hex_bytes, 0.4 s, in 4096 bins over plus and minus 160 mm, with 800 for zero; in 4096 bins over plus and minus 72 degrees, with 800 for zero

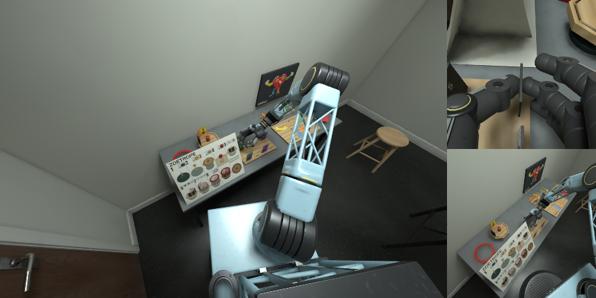R 138 826 652, -70 58 -41, -51 0 86, 0, tips 0 -12 176, 30 24 178, 0 8 177, -30 24 178. Camera 918, 0 81 59, 100 0 0

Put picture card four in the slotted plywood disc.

95E8BF7847D27F9825FFF800800800800800800800800800800800800
